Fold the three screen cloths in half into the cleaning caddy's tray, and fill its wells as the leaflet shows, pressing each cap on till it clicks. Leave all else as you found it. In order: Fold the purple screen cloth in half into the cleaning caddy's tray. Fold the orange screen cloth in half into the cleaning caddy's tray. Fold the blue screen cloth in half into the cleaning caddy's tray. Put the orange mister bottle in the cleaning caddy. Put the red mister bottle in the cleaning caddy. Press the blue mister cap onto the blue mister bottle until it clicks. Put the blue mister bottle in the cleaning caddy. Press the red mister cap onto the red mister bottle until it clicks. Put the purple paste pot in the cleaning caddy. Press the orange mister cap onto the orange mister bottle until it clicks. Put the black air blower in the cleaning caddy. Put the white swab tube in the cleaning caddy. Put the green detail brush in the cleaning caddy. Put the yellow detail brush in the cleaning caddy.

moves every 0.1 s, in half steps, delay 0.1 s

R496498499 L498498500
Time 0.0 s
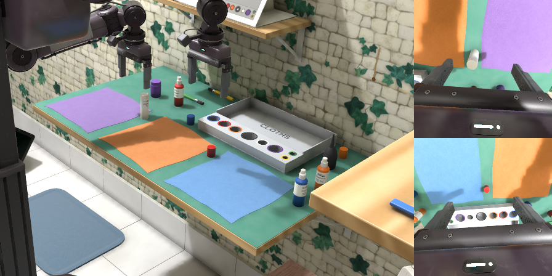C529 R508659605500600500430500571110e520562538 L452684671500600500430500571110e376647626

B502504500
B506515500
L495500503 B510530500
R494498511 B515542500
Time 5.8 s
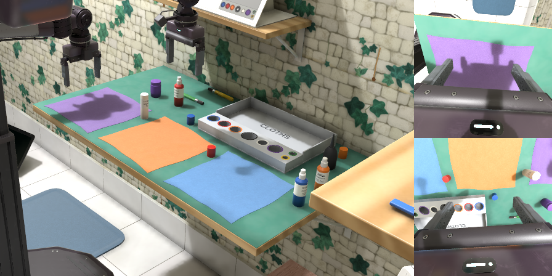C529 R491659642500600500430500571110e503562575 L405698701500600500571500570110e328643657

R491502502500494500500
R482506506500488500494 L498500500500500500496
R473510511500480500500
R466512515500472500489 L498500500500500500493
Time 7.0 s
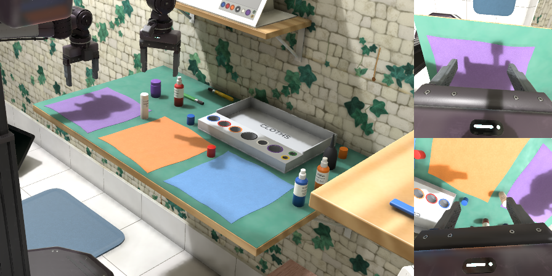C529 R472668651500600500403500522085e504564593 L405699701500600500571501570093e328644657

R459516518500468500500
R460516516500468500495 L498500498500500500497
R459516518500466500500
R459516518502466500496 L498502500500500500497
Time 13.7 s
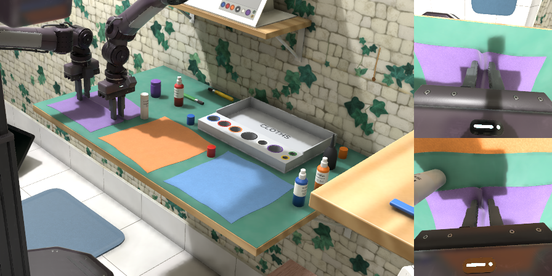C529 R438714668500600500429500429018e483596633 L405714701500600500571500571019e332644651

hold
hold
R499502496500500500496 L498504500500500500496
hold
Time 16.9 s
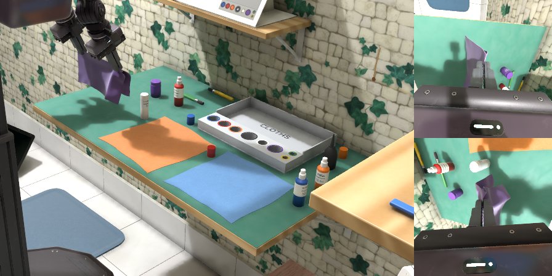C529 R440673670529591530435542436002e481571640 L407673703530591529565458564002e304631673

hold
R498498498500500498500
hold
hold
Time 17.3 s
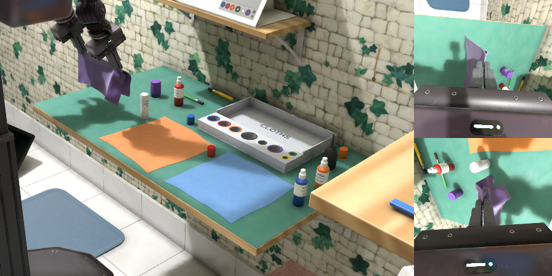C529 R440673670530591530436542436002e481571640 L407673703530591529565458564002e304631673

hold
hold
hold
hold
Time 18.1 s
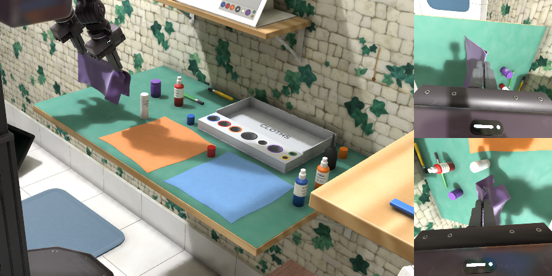C529 R440673670530591530436542436002e481571640 L407673703530591529565458564002e304631673

B500496500
B500488500
B501478500
B501469500
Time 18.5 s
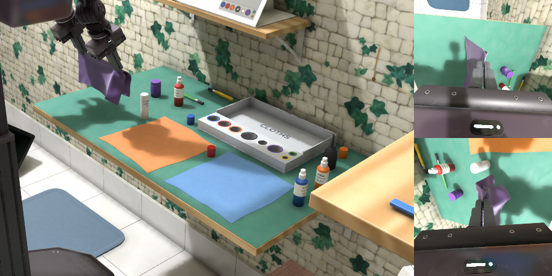C529 R441673669530591530436542436002e482571639 L408673702530591529565458564002e305631671

B501460500
B501453500
B501447500
B501442500
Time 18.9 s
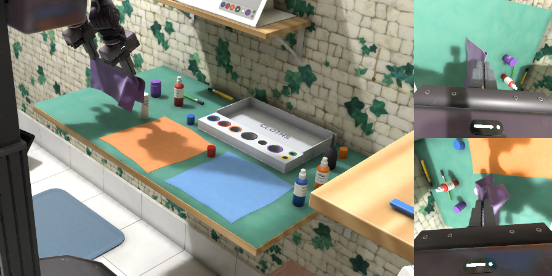C529 R454673657530591530436542436002e495571627 L421673690530591529565458564002e318631661

B501439500
B501437500
B501435500
B502435500
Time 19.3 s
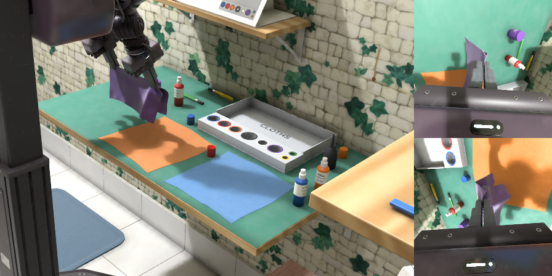C529 R473673638530591530436542436002e514571608 L440673671530591529565458564002e337631641

B502437500
B501440500
B501445500
B501451500
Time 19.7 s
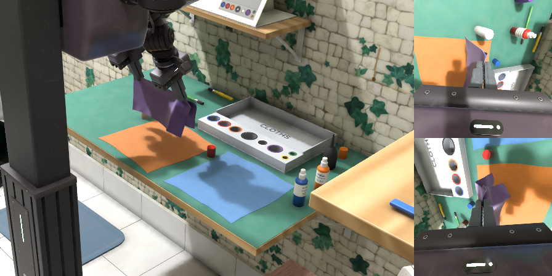C529 R494673618530591530436542436002e534571589 L461673652529591529565458564002e357631621

L496498501500500498500 B501457500
B500465501
B500473501
B500482500
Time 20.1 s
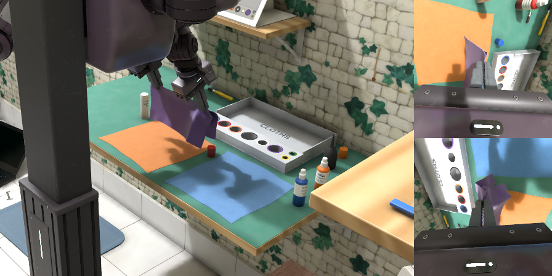C529 R508673604530591530436542436002e548571576 L474673638530591529565458564002e371631606

B501492500
hold
hold
hold
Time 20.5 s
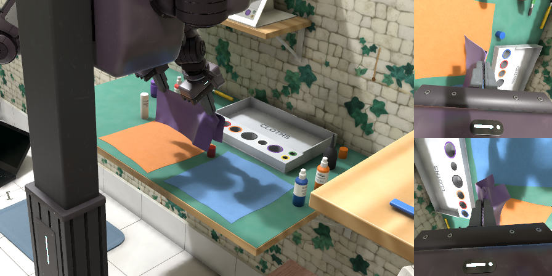C529 R511673601530591530436542436002e551571572 L478673635530591530565458564002e375631603

hold
hold
hold
hold
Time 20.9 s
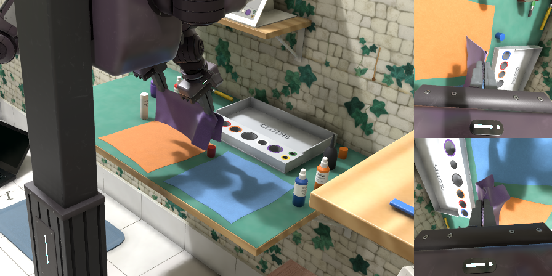C529 R510673602530591530436542436002e551571573 L477673635530591529564458564002e374631603

hold
hold
hold
hold
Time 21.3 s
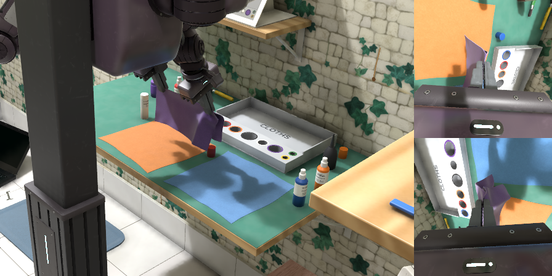C529 R511673602530591530436542436002e551571572 L477673635530591529564458564002e374631603

L501498496
hold
hold
hold
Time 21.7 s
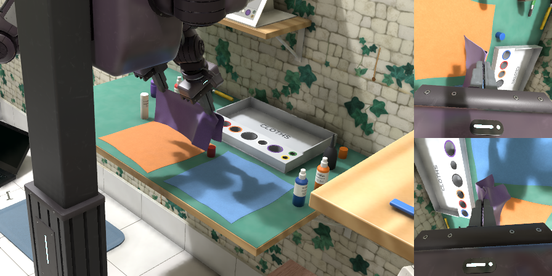C529 R511673602530591530436542436002e551571572 L477673635530591529564458564002e374631604

hold
hold
hold
hold
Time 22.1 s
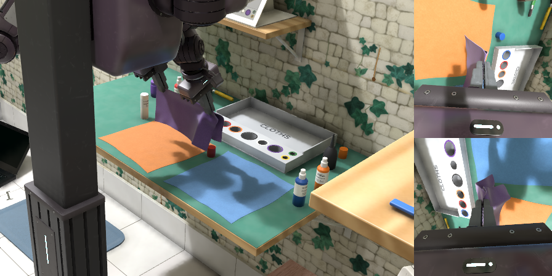C529 R511673602530591530436542436002e551571572 L477673635530591529564458564002e374631604

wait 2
R508498500 L506498499
R518498502502500498500 L516498501502500498500
R530498504505500497500 L529498506505500497500
R540498507505500495500 L539498508505500495500
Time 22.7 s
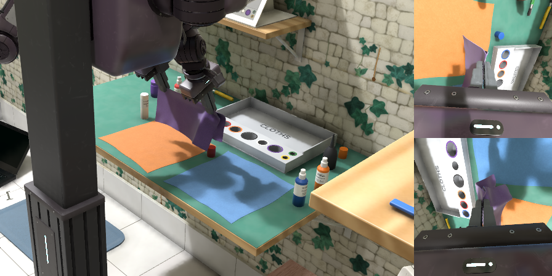C529 R512673602530590531436543436002e553570571 L479673635531590530564457564002e376632606

R551498509505500495500 L551496509505500495500
R561498511506500493500 L561496511506500493500
R567496512506500493500 L566496514508500493500
R569496513508502493500e528482463 L569496513508500493500
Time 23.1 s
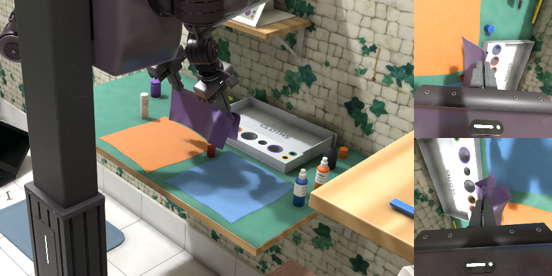C529 R523673605534588534438548438002e558568565 L490673638534588533563452562002e384635615

R569496513508500493500e527480461 L568496515508500492500
R568496515508500492500e529494451 L569496513508500492500
R568496515508500492500e538518439 L568494515508500492500
R568496515508500492500e537524434 L568494515508500492500
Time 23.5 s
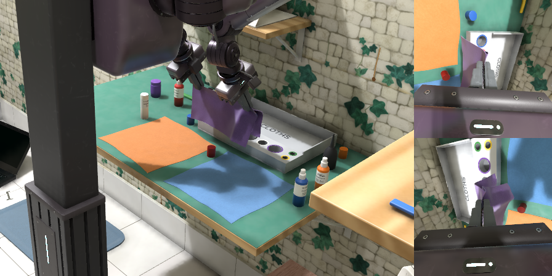C529 R539672608538584538440554441002e564565556 L505673642538584538560446559002e397638624

R568496515508502492500e528518445 L568496517508500492500
R565496520508500492500e521516449 L565498522508500492500
R561500532510500490500e512518464 L561500532510502490500
R557502539510500490500e509522475 L557500539510500490500
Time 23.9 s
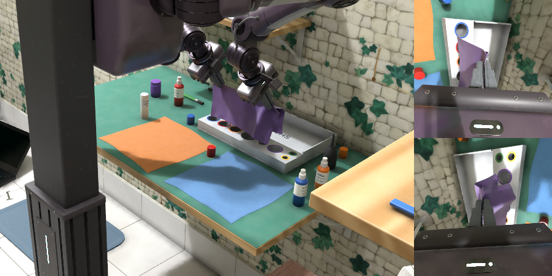C529 R554672613543579543444561444002e571570543 L521672646543579543556439556002e409640626

R553502546510500490500e504516493 L551502546511500488500
R551502550513500488500e500518500 L549504549511500488500
R547504549513500488500e500524502 L546504551513500488500
R547504549511500488500 L548502551513500488500
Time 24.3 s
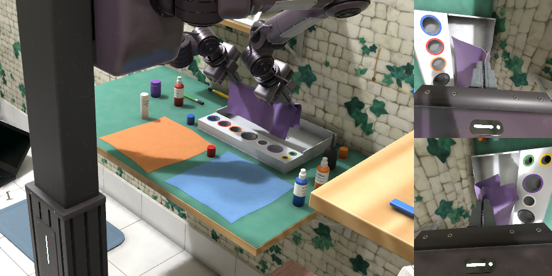C529 R566673623549572549449569450002e572574540 L533673656549572549551431551002e417642625

R549504549511500488500e493522515 L549506549511500488500e540502494
R547508549510500490500e495526513 L547510549508500490500
R545514547e489522524 L543514546
R543520546503500497500e484518535 L541520546503500497500
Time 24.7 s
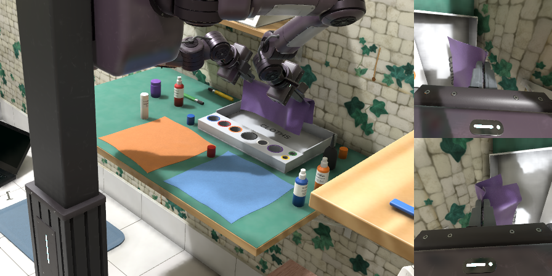C529 R578675633555564554454577455002e571579542 L544675667555564554546423545002e425642625

R540524543e483528531 L540526543
R536526541500500502500e486538519 L536528541500500502500
R532524533e486534515 L530524533
R525520526500500502500 L525518526498500502500
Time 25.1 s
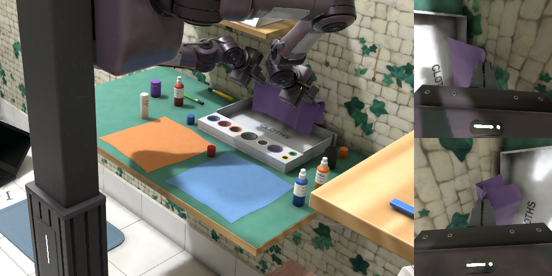C529 R587680643555563554455577455002e568584548 L554680677555563554545423544002e436640625

R517512518 L517512518
R510506510 L508508512
R503502505 L501504506
L498500502
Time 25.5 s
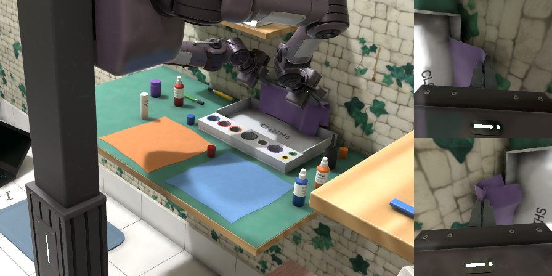C529 R592683648554564554454577455002e566588551 L559684681555564553546423545002e442638626

hold
hold
hold
hold
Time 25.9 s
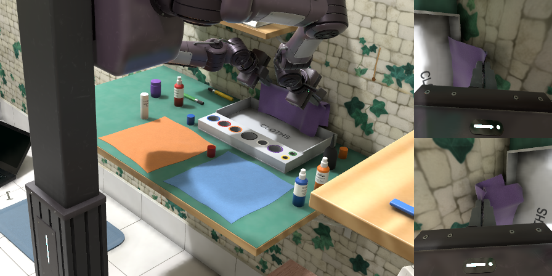C529 R592684648554564554454577455002e566588551 L559684682555564553546423545002e442638626

hold
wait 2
R492500492498500502500 L491500494500498502500
R486504487495500503500 L484504488497498503500
R480508479493502505500 L478508481494500507500
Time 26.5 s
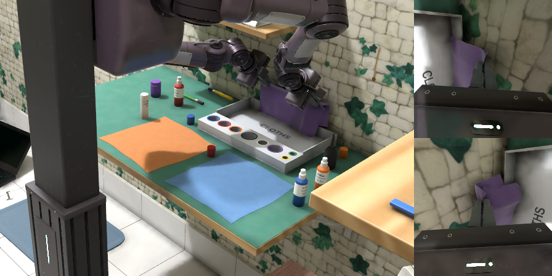C529 R592684648554565554454576454002e566588551 L558684681554565553546424546002e442638626

R471514471492502508500 L471512473492500508500
R470518469490500510500 L468518470490500510500
R470522469487500512500 L469524471489500512500
R471528471487500512500 L471528471487500512500
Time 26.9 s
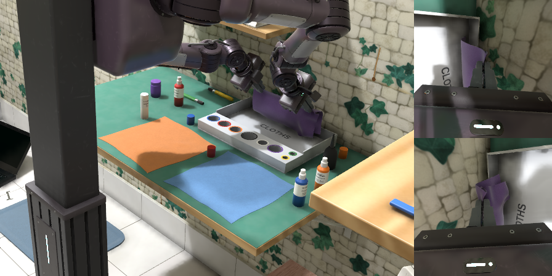C529 R586687642550571550449570450002e567588548 L553687676550571549551430550002e438640624

R471532471487500512500e495510505 L471530473487500512500
R471532471487500512500e494508507 L471532473487500514500
R471532471487500514500e495510505 L471532473487498514500
R475534474487500514500 L473534476487498514500
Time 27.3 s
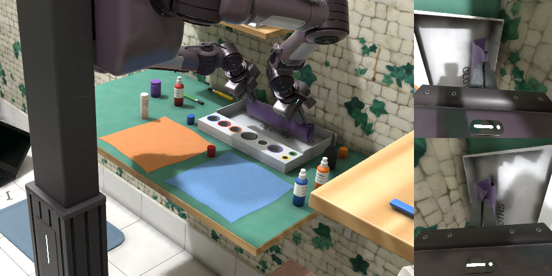C529 R579695636542581542443559443002e566590548 L546695669542581541558441557002e436642621

R476534476484500515500 L475536476486500515500
R476536476484500515500 L476536478486500515500
R478538477485502513500 L478536479485500513500
R481538482487500514500 L480538481487500514500
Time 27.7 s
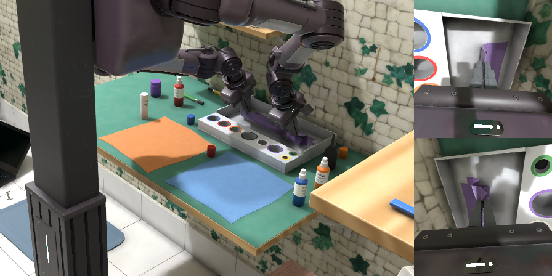C529 R574703631532589532437545438002e565593549 L541704664532589532563454562002e437642618

R485536484487500512500 L485536484489500512500
R488526489490500508500 L490528492492500508500
R492518492495500505500 L491518494494500507500
R497508497 L495508497497500503500
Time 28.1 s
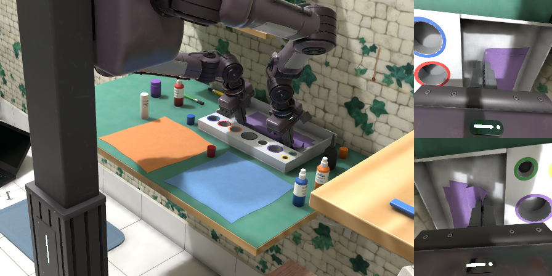C529 R572711628525594525433535434002e562598552 L538711662525593525567465565002e440642616

hold
R498498498498500500500
hold
hold
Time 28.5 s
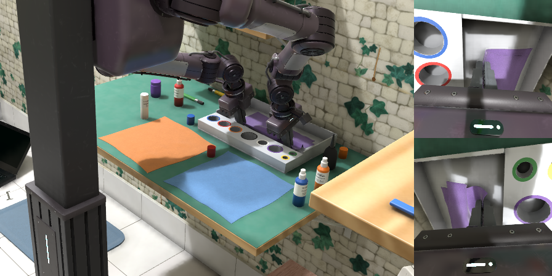C529 R571712628524594524433534434002e561598552 L538712662524594524567465566002e441642616

R498498498500500500518 L496500499500500500518
hold
hold
hold
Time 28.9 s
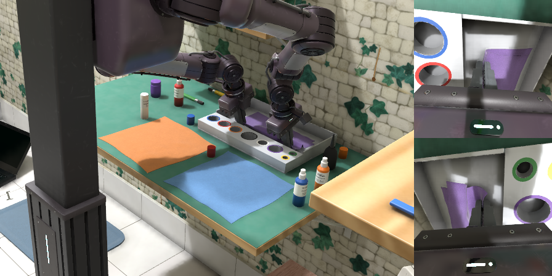C529 R571712628524594524433534434007e561598552 L538711662525594524567465566007e441642616

hold
hold
hold
hold
R493494494 L493496494497500503500
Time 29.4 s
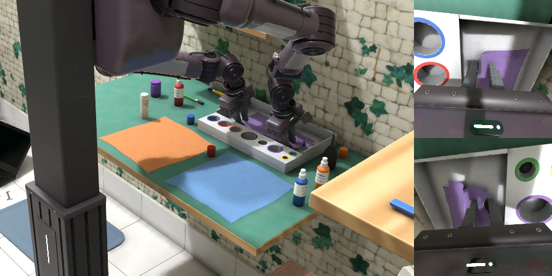C529 R572711628525594524433535434020e562598552 L539711662525594525567465566019e441642616

R493482494498500502500 L492486492
R495466497497500503500 L495468495498500502500
R493456494497500505503e510472502 L493454494497500503503
R486452491495500505500 L488450491495500505500
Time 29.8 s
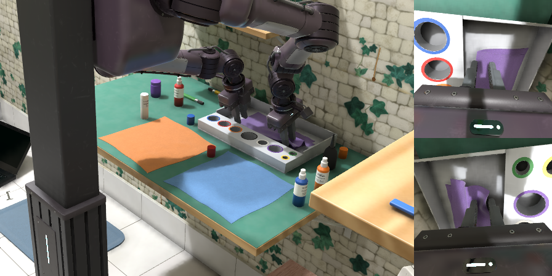C529 R571706627523595523433532434020e563596551 L537707661523595523567467566020e440642616

R478452489492500507505 L480452489492500507505
R473454484492500508500 L474454486492500508500
R471456483492500508509 L471456483492500508504
R469460483492500508500 L471460481492500508500
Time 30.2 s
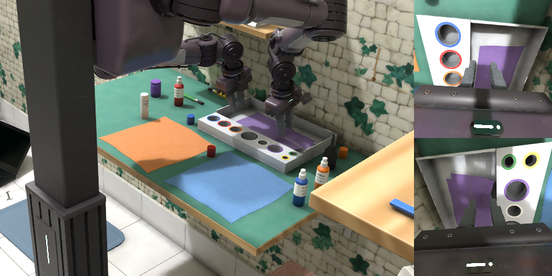C529 R567696625518597518431525432029e566589550 L533696659518597518569475568029e439643614

R471462483492500507500 L471464483492500508500
R478470487493500505500 L476472489494500507500
R485480493495500505500 L485480493495500503500
R491490496 L496484499
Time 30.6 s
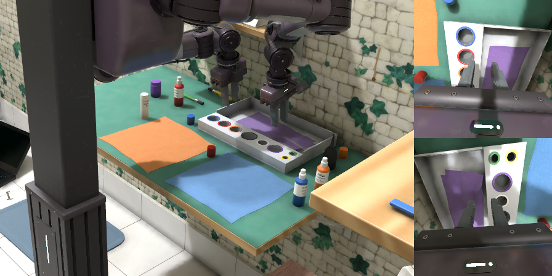C529 R561689622513598513430518431029e567586549 L527690655512598513571482569029e438644611

hold
hold
hold
hold
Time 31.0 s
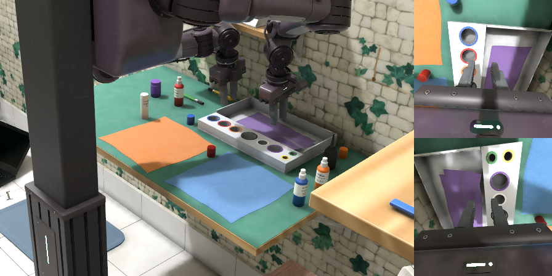C529 R561688621512598513430518431029e567585549 L526689655512599512571483569029e438644610

hold
R500502502
hold
hold
R500500502
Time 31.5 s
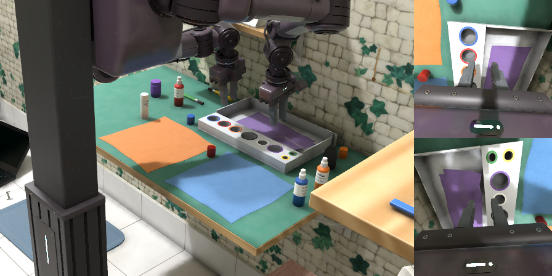C529 R561688622512598513430517431029e567585549 L526689655512599512571483569029e438644610

hold
hold
R489502494500500500503 L492494498500498498503
R477506485500500500505 L479498491500498498505
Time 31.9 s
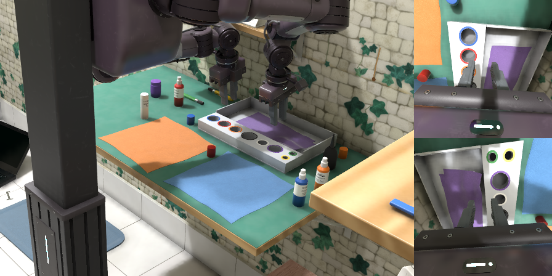C529 R560688622512598513430518431029e567585549 L526689655512599512570483569029e438644610

R460508475 L460508475
R444508467500500500507e501504496 L446508466502500500507
R434508465 L434508465500502502500
R431508471498500502500 L428510474
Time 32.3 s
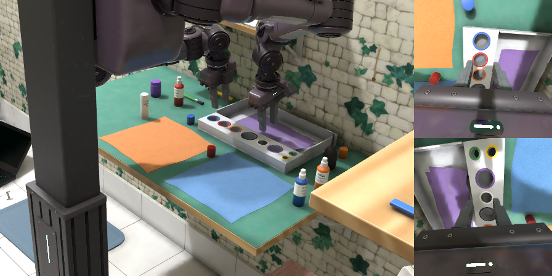C529 R551691616512599512430517431036e568586547 L518690650512598512570483569036e430646607

R428508482495502503500 L427510486497502503500
R428506494495502503500 L429506495495502505500
R425504498495502505500 L429504499495500505500
R423502498495502505503 L428504501495502505503
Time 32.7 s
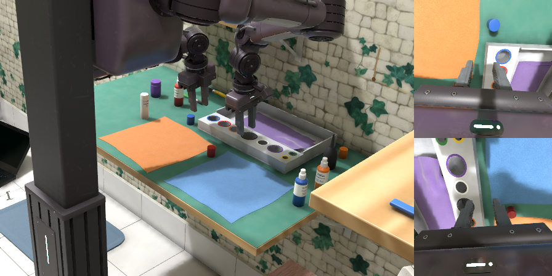C529 R535693613510599510429514431036e565590551 L502692647510599509571486569036e419647599

R423502498495502505500 L426504500495502505500
R423504498495502505504e472514537 L427504498495502505504
R425502498495502505500e469512538 L429502499496502507500
R425502498495502505500e468516534 L430502501496502507500
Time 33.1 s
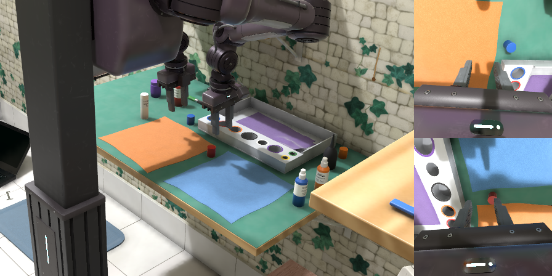C529 R518693613506600506427508432040e560594558 L486693648506600505573492568040e413646589

R427504498495502505500e467518532 L430504501495502505500
R427506498495502505500e465518531 L428506501495502505500
R427512496497502505500e463520529 L431512499497502505500
R433522496497502505500 L435522498497502505500
